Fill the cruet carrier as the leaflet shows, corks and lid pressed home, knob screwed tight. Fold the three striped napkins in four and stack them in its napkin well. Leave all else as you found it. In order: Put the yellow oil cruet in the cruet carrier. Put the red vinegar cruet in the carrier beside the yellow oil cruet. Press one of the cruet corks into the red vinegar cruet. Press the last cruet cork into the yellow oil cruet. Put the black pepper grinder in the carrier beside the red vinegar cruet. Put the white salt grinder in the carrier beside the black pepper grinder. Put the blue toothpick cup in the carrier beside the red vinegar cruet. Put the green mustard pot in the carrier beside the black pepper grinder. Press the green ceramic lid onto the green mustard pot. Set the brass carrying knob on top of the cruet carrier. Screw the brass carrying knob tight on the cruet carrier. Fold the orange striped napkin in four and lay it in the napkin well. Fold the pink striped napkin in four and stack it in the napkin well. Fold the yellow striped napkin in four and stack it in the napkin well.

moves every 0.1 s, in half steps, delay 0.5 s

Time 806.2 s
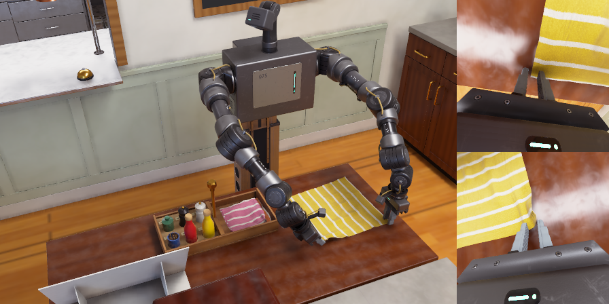C535 R573807553555581521533502406020e497720588 L639809578494600500467498594020e636715636

hold
R500500500
hold
hold
R498494510500500503527 L496492508500500500527
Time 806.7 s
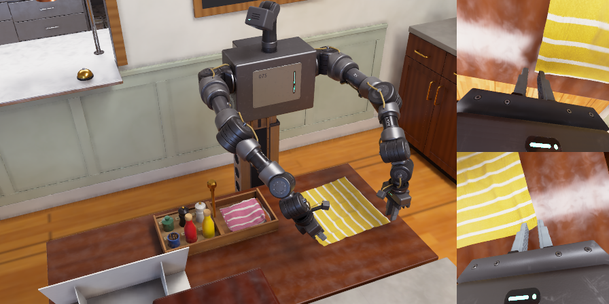C535 R573800552552583518533500406020e498713588 L639802576497600498467500594020e637710636

R494488518498500507500e490482498 L493484519
R487476534495500515500e485462497 L487470534
R483468551491500521500 L482460547502500499500
R479460562491500526500 L477454556
R476462568489500528500 L475454563500500497500
R477468569489500530500 L473462567
R477476572490498532500 L473472570502500499500
